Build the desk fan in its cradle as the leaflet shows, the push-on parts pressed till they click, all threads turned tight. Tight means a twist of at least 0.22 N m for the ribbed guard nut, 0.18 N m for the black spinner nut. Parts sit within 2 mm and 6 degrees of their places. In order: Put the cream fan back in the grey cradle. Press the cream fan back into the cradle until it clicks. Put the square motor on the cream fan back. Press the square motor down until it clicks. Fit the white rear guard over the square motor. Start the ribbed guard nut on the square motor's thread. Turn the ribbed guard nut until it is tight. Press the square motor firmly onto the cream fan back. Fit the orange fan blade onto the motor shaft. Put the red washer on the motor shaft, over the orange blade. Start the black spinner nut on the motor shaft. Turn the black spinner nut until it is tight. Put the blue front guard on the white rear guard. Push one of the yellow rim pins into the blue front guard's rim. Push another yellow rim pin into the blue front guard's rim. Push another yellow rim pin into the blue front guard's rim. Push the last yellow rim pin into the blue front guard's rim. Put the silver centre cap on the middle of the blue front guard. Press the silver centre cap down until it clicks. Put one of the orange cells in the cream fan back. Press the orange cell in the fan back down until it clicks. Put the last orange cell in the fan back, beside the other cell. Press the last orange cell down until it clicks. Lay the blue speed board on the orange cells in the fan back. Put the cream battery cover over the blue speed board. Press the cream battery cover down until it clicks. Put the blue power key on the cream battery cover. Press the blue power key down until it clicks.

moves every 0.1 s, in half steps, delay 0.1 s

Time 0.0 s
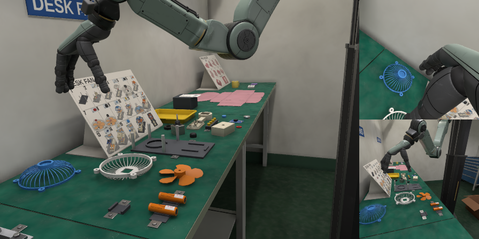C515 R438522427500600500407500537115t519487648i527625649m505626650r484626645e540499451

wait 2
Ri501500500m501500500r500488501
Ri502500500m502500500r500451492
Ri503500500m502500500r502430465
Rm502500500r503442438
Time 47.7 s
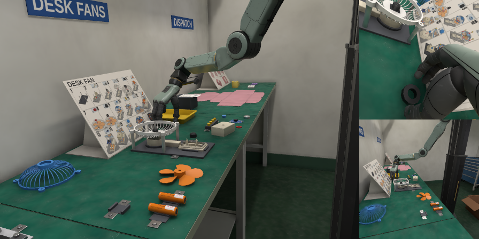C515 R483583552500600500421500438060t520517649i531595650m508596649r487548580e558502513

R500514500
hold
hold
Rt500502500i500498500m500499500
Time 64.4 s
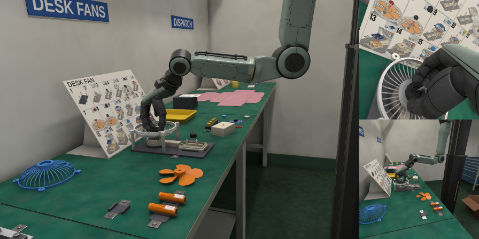C515 R474570495500600500431500573034t519529649i531582650m508582649r487552567e584517474

R499500502501566498500
R499500502501570498500
R501500503500576500500
R501502503498582499500
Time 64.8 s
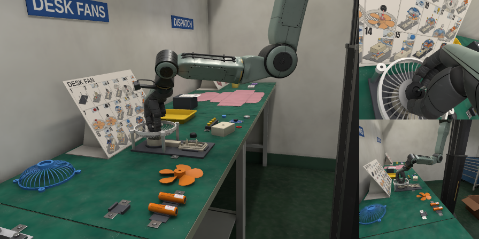C515 R474570495499600500478500598034t519529649i531582650m508582649r487552567e572515472

R501500503499584497500
R501500503500584496500
R501500503499582497500t503512498
R501500503499554497500
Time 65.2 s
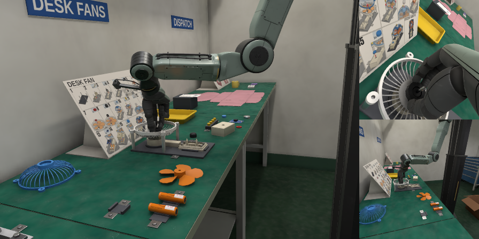C515 R474570495498600501544500590034t519529649i531582650m508582649r487552567e553508471

R501500503498520496500
hold
hold
R502500501499498497500t502510498i500496499m500497499
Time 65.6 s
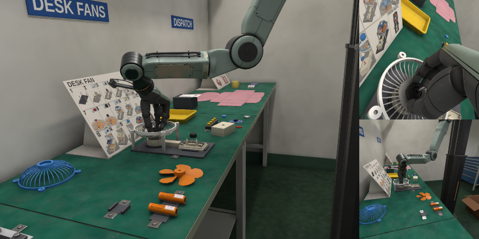C515 R474570495499600500548500588034t519529649i531582650m508582649r487552567e549507471

R502500501499496497500t501504500i500499500m500499500
R501500503498496499500t499500500i500501500m500501500
Rt500499500
R502502501500492500500i500501500m500501500
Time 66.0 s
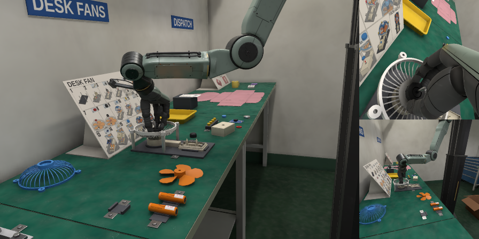C515 R474570496500600500546500589037t519526649i531582650m508583649r487552567e550507471

R502502501500480500500t500500499i500502500m500501500
R501502498500454500500t500498500i500503500m500503500
R501500498500426500500t500496500i500505500m500505500r500499503
R503500499500416500500t500497500r500498506
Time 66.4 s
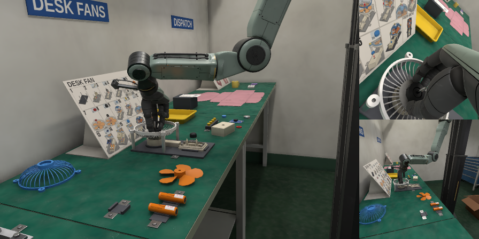C515 R474570496500600500505500600044t519523649i531587650m508587649r487551569e560511471

R502500501500416500500t500499500r500499506
R500500500500418500500r500499507
R500500500501424503500t500501500r500499506
R500500500501430503500r500498505
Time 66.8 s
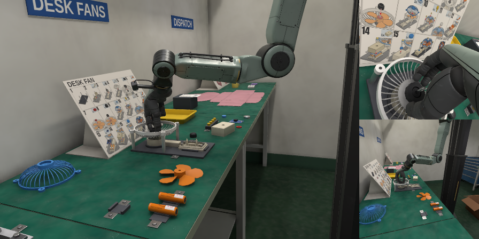C515 R474570496501600500454500589046t519523649i531588650m508588650r487550577e577516473

R500500500499434502500
R500500500499438502500
R500500500499444502500
R500500500499446502500
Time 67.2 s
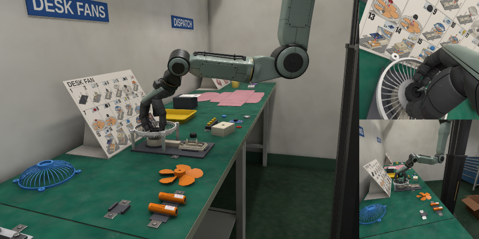C515 R474570496501600500419501558045t519524649i531588650m508588650r487548579e587517474

R500500500499446502500
R501500498499448502500
R500500500499448502500
R500500500499448502500
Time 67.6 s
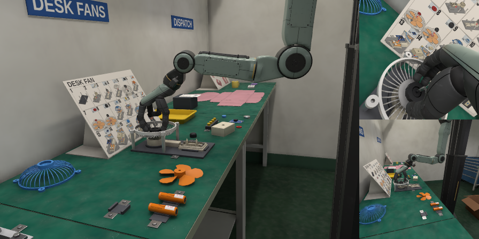C515 R474570495500600501402500521045t519524649i531588650m508588650r487548579e588517475

R500500500498448499500
R500500500498448499500
R499500502500446500500
R499500502500444500500
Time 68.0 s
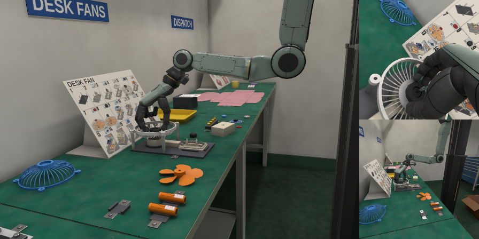C515 R474570495500600501403500475045t519524649i531588650m508588650r487548579e584516477

R500500500498440499500
R500500500498434499500
R500500500500430500500
R500500500501424498500
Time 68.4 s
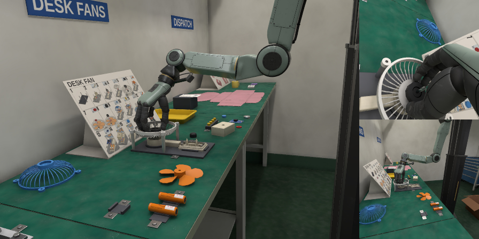C515 R474570495499600501428500430045t519524649i531588650m508588650r487548579e573514483

R502500501499418497500
R501500503499414497500
R500500500499410497500
R500498500499408497500
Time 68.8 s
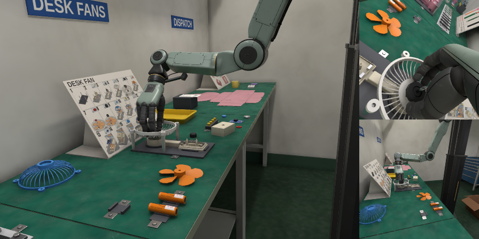C515 R474571495499600500487500401045t519524649i531588650m508588650r487548579e555508491

R500498500499410497500
R501498498502418497500
R501498498502448497500
hold
